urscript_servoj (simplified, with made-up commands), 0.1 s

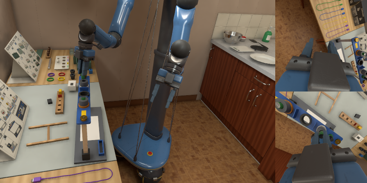R joints -25 34 89 -3 -112 12, 596 12 326, 20 3 -98, 20 -98 0, 16. L joints 33 18 116 11 -100 4, 541 466 363, 56 14 -81, 47 -87 18, 51. Torso joints 820. Base. Camera 1109 849 813, -64 -57 -52, -70 71 8
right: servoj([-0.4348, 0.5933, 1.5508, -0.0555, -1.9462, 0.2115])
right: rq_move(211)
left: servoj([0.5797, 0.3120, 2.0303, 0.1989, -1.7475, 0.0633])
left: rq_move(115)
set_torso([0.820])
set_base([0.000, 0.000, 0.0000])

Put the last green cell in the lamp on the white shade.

right: servoj([-0.4410, 0.5876, 1.5451, -0.0535, -1.9339, 0.2187])
right: rq_move(255)
set_base([0.000, 0.000, -0.0005])
